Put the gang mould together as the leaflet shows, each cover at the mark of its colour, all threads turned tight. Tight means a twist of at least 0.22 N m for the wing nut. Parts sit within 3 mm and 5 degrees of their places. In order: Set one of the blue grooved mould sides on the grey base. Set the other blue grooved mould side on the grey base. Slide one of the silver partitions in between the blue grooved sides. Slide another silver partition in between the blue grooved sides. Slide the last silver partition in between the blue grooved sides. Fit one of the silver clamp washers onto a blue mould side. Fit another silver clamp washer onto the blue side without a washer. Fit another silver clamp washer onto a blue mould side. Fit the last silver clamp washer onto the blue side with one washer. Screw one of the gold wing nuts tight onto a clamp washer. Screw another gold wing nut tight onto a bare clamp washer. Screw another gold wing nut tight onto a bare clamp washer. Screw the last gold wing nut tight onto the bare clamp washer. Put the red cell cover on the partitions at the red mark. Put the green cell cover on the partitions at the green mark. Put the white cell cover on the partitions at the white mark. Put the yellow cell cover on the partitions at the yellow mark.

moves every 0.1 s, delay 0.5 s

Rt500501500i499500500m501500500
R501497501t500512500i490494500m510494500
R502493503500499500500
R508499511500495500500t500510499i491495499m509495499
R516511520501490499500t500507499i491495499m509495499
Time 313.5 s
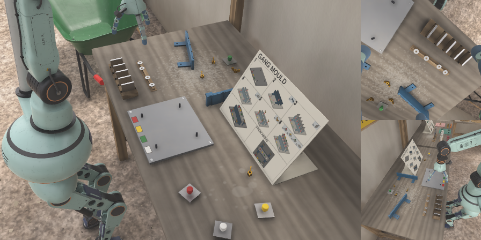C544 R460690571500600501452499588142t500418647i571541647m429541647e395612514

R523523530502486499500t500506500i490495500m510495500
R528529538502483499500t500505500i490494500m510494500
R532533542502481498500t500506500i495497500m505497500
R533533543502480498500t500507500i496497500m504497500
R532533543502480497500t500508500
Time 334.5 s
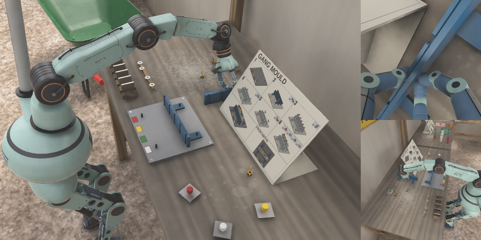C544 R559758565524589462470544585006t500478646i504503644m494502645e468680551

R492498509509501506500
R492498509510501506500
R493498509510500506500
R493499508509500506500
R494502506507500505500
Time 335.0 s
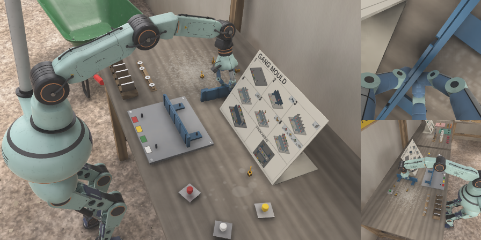C544 R555757569513597479465524591005t500479646i504500644m494500644e469678548

R495504505504500503500t500517492i479490484m522491484
R496504504502500502500t500506498i492497496m508497496
Rt500499500i501501500m499501500
R498503502t500497500i503502500m497502500
R499502501t500496499i504502499m496502499
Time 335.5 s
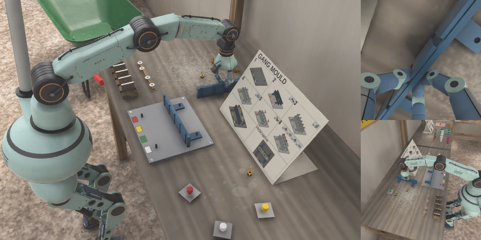C544 R552756574502600497464503593004t500480645i504499644m494499644e470677544

Rt500483500i521513501m481513501
R500500500t500477500i523515502m478516502
Rt500486501i519513502m482514502
R500500499t500500501
Rt500508500i504504500m496504500
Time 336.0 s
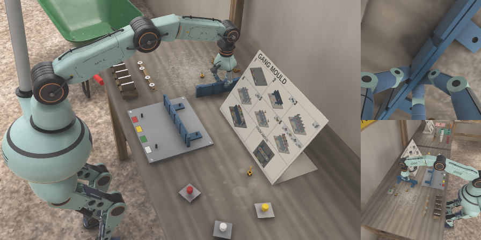C544 R550756575500600500464500593011t500475646i507501644m492500645e471678544

Rt500507500i502502500
R500499500
R500491500
R500483500
R499482500
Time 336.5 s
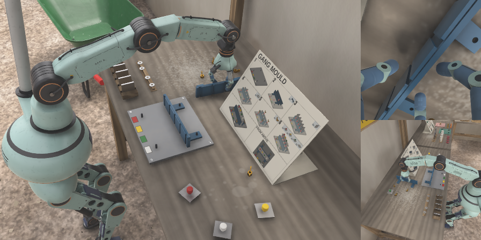C544 R550756575500600500464500593057t500459647i529516646m470516646e471678544

R500484500t500494500i506503500m495503500
R501485498t500482500i516509500m484509500
R502485496500502500500
R503487491500505500500m490506500
R505492487500506500500
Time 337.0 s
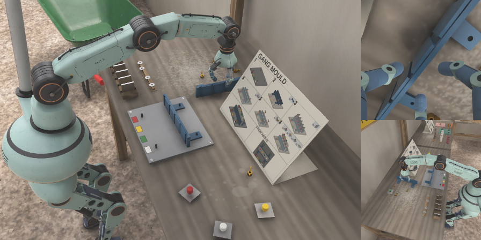C544 R550752575500600500464500593056t500464646i531518646m469518646e470676544

R505500489500505500500
R502507495
R500507499
hold
hold
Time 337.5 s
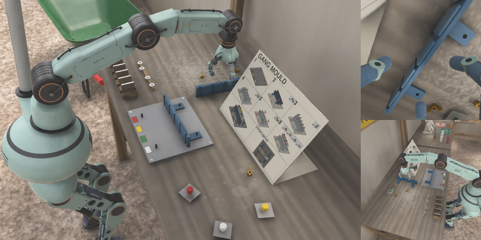C544 R551744572500600500469500595090t500447646i546526646m454526647e470674542

hold
R500510501
R501520501
R500525500
R500525500t500506500i494497500m505497500
R500522500t500512500i489494500m510494500
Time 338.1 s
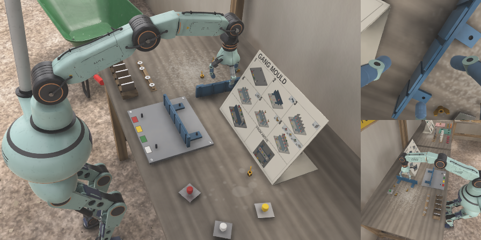C544 R552746570500600500472500596091t500446646i546527646m454527647e471674541

R500518500t500512500i489494500m510494500
R500510500t500512500i490494500m510494500
Rt500512500i490494500m511494500
Rt500512500i490494500m499501500
R500500499t500505500i496497500
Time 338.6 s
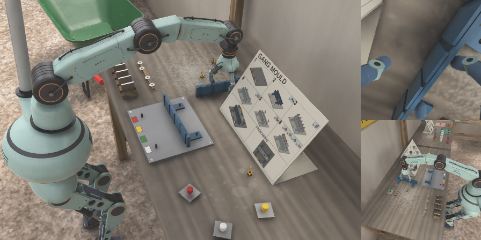C544 R552756570500600500472500596089t500448646i545526646m454526647e472678541

Rt500505500i496496500
Rt500505500i496495500
Rt500505500m499500500
Rt500505500i495494499
Rt500505500i495494499
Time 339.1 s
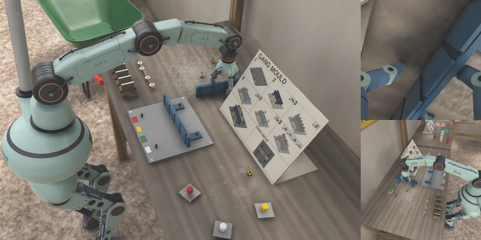C544 R552761570500600500472500596055t500468647i530519647m468520647e472680542

Rt500505500i495494499
Rt500505500i495494499
Rt500505500i495493499
Rt500505500i495493499
Rt500505500i495493499
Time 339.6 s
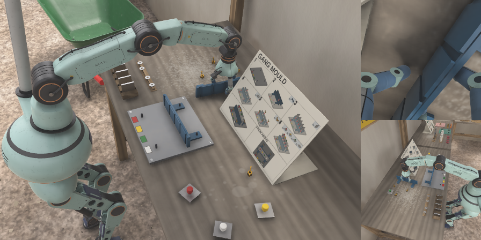C544 R552761570500600500472500596052t500475647i528519648m463522647e472680542

Rt500505500i494493499
Rt500505500i497494499
Rt500505500i499495499
Rt500505500
Rt500505500
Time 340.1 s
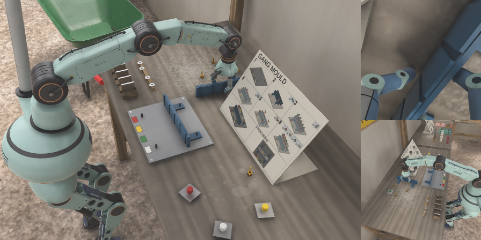C544 R552761570500600500472500596045t500483647i525519648m463522647e472680542

Rt500501499i497495498m502499499
Rt500511493i481486491m518489495
Rt500522484i467478479m533481486
Rt500529477i463473469m538478478
Rt500529477i475474477m524481485
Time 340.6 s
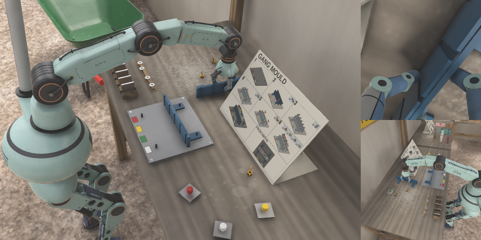C544 R552761570500600500472500596038t500491647i523517648m463522647e472680542

Rt500530478i481476481m516483489
Rm514483490
Rt500530478i482475480
Rt500532477i481474479m516481488
hold
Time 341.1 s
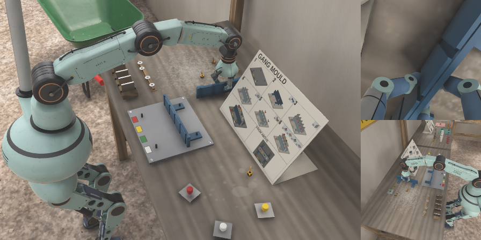C544 R552761570500600500472500596009t500495644i502514639m488514639e472680542

R500496500
R500492500t500533474i481473477m516480486
R501485500
R501475500
R500463500501500499500t500534472i483474478m519483484
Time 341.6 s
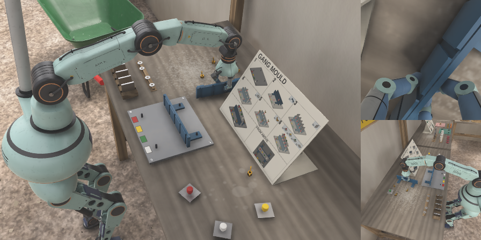C544 R552761570500600500472500596007t500496646i501514641m489514640e472680542

R499451500501500499500t500537471i483473478m521483482
R498448500501501498500
R497451499501503498500i485473480
R491461499501509499500
R485469499501516500500t499538470i484471479m523483482
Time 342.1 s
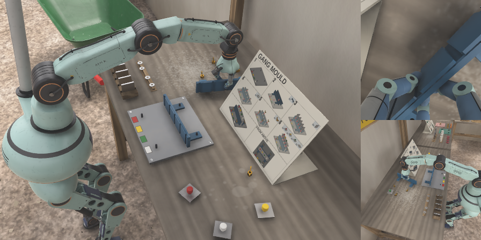C544 R553755570500600500472500596007t500495647i498512640m488511641e472678542

R478476499501525500500
R472481499501532500500
R467485498501536500500t499538468i484470477
R465488497501540500500
R464492498501541501500t499538468i485469478m524483481
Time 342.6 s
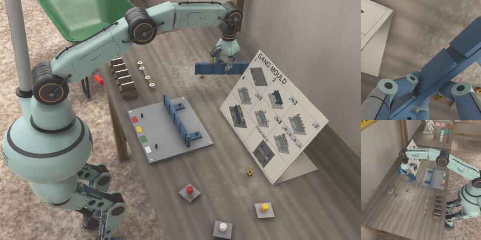C544 R550733570502600501482500598006t500495648i498512640m488511641e468667540

R464493498501542501500t498539468
R465494497501542501500t498539468i486469478
R465495496500542501500t498539467
R467496495500542501500t498539467
R469495494500541500500t498539467i487469479
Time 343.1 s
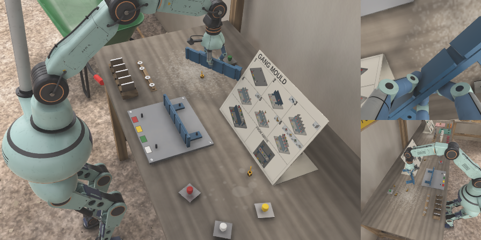C544 R534727569502600501546498589006t500495648i497512641m487510642e455646538

R470495491500542500500t498539467i488468479
R472495488500543500500t497539467
R475495485500543500500t497539467
R477495483500542500500t497539467i489468480
R479496481500542500500t497539466
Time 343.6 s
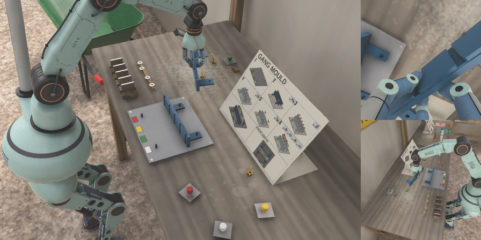C544 R515726568501600500596499528006t500495648i497512641m487510642e441633535

R480496479500542501500t497539466
R482495477500542501500t497540466i490467481
R485495475499542500500t497540466
R487496473499541500500t496540466
R488496470499542500500t496540466i491467482
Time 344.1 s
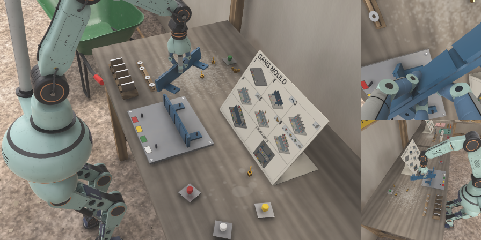C544 R501726560500600500587500450006t500495648i497511641m487510642e430624531

R491496468499542500500t496540466i492467482
R492496466499542500500t496540466i492466482
R492495466499541500500t496540465i493466482
R492496466499542500500t496540465
R493496466499542501500t496540465
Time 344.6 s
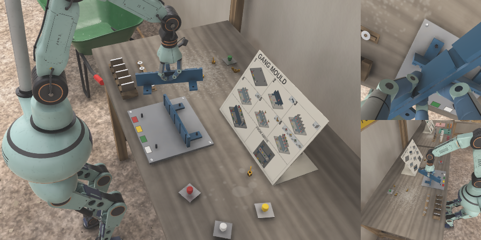C544 R493727547500600501524501403006t500495648i497511641m487510642e422619525

R494497467499540501500t495540465i494466483
R494501470499536500500t495540464
R494505475499531500500t495540464i495465483
R496512482499523501500t495540465i495465484
R497520487499516501500t495540465
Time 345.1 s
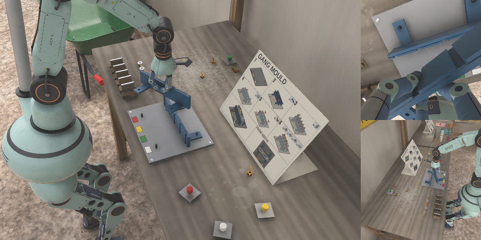C544 R488727528500600501446501416006t500495648i497511641m487510642e416617520

R498527493500508500500t495540464
R499529498500503500500t495540464
R499523500t495540464i496465484
R499515501t500537471i479475472
R499505501
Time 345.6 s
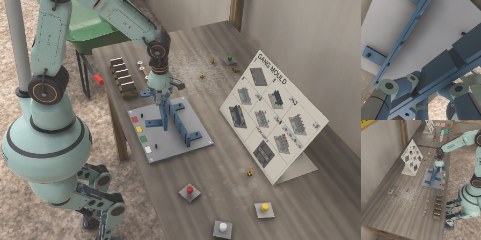C544 R486733514500600501409500459006t500495648i497512642m487510642e416616518

hold
R500495500i481475474
hold
R500495500500499500500i482475476
R500496500501498500500
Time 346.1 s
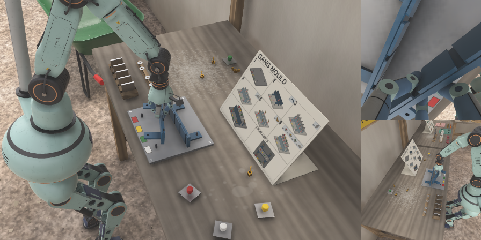C544 R485747513500600500407500464006t500495648i496512641m487510642e426620517

R500496500501497500500
R499496499501496499500
R499496499502495499500m526485479
R499496499502495499500i483475477
R499496499502495499500i483475478
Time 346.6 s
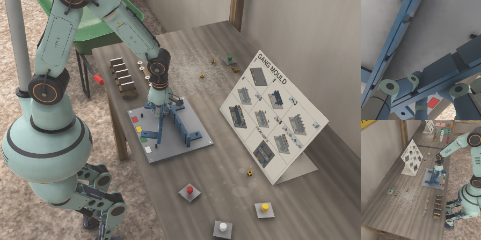C544 R485747513500600500407500463006t500496648i495511640m486509642e426620517

R499496499502495499500
R499497499502495499500
R500497500502495499500i484475478
R500496500502495499500
R499496499502496499500
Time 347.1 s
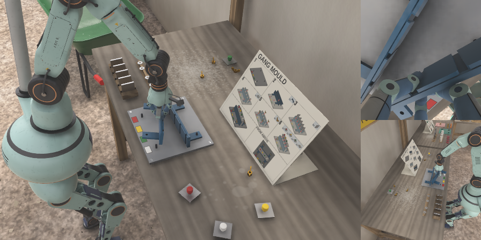C544 R485747512502600504411503455006t500496648i495511640m485508642e426620517

R499496499501496499500t500536470i484474478
R499496499501495499500
R499497499502495498500
R499497499502495498500
R499497499502495499500t499536470i485474479
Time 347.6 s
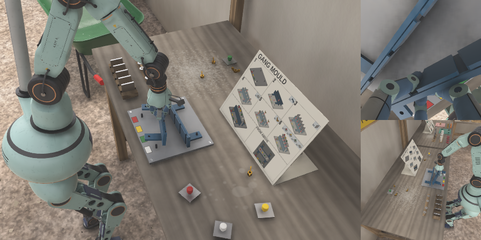C544 R485748512504600508416508447006t500496648i494511640m485509642e425620516

R500497499502496499500t499536470
R500497500501496499500t499536470
R499496500501496499500t499536470
R499497500501496499500t499537470
R499499499501497499500t499537470
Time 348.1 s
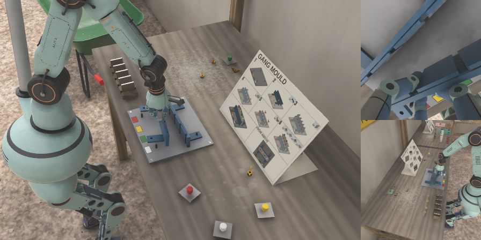C544 R485748512507599511421512440006t500496648i494511640m485509642e425620515

R499500499i486473479
Rt499537469
Rt499537469
Rt499537469
Rt499537470i486473480
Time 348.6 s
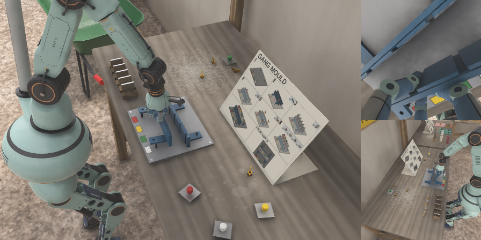C544 R485749512508599514426515434006t500496648i494511640m485509642e425620515

R500496500500499500500t499537469
R500495500501498500500t499537469
R499494499502497499500t499537469
R499493499502497498500t499537469
R499494499502497499500t499537469i487473480
R499497500502498499500t499537469
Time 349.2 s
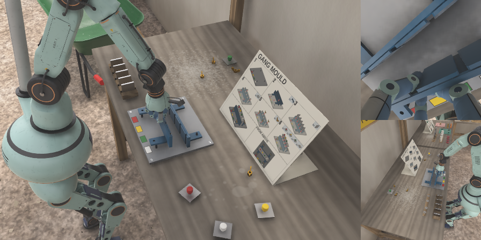C544 R485750512509599514427516434006t500496648i494511640m485509642e426620514

R500500500t499537468i487472480
Rt499537468
R499496499500499500500t499537469
Rt499537469i487472481
Rt498537469
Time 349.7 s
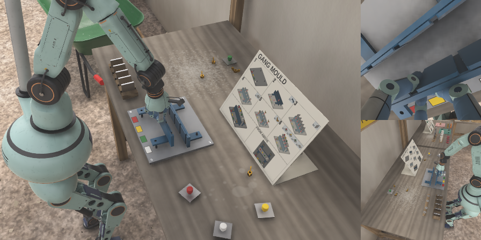C544 R485749512510598518431520430006t500496648i494511640m485509642e425620514

R500497500t498537468
R500499500t498537468
R499501499t498537468
R499502499t498538468i488472481
R499502500t498538468
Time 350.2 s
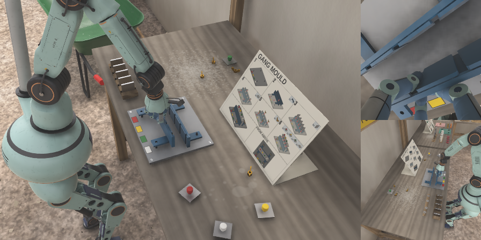C544 R485750512511598519432521430006t500496648i494511640m485509642e426620514

R499501500t498538468
R499501500t498538468i488471481
R500501499t498538468
R500501499t498538468i489471481
R499501500t498538467m527485479
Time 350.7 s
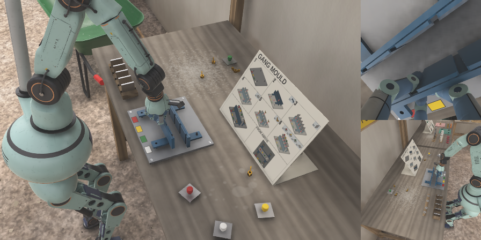C544 R485752512511598519432521430006t500496648i494511640m485509642e428621513

R499501500t498538467
R499501500t498538467
R500501499t498538467
Rt498538468i489471482
R500500500t498538467
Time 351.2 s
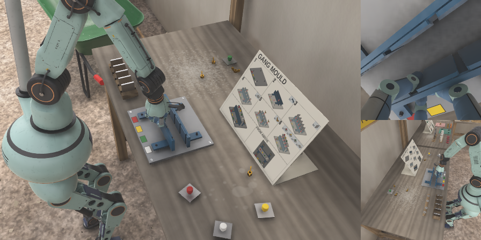C544 R485755512511598519432521430006t500496648i494511640m485508642e430622513

Rt498538467i490471482
Rt498538467
R500504500t498531477i490477487m521488486
R499503500t499511494i496494497m508496496
Rt500499500i501500500m499500500
R499502499t500496500i503501500m498502500
R498501498t500494500i505502500m497503500
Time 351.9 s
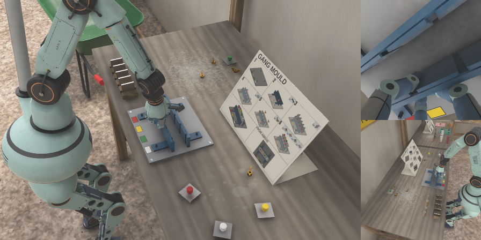C544 R485757512511598519432521430006t500496648i494511640m485508642e432623513

R498500499t500475498i522506504m486510502
R497499499t500476496i530509505m483511503
Rt500477496i534505505m488507503
R499499499t500493500i528503503m497502502
R500499499t500501502i521499502m503498501
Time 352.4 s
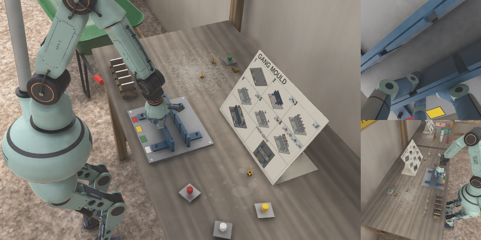C544 R485757511511598519432521430010t500495648i495513640m482509643e432623513

Rt500505502i514496501m506497501
Ri509493500m506497500
Ri505490501
Ri503489501
Ri501488501
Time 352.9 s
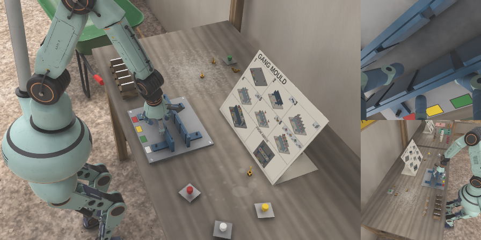C544 R484757511511598519432521430057t500465645i528523645m467519646e431623512

R502498500i500486500
R502489501i498485499
R502477503500498499500t500506500i497490499m504497500
R497466509499494499500i489490499
R491461519497489499500t500505500i488491499m504497500
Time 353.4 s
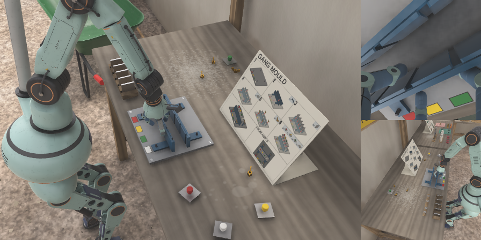C544 R483756510510598518431520430053t500470647i536523647m474515647e431623512

R481471533495481498500t500504499i495494498m505497499
R471484545494474498500t500512495i487492494m515491494
R467494549494472499500t500518492i481489489m523487488
R466498550494471500500t500499500i499499500m501500500
R467500550494471500500t500490504i506504505m489506505
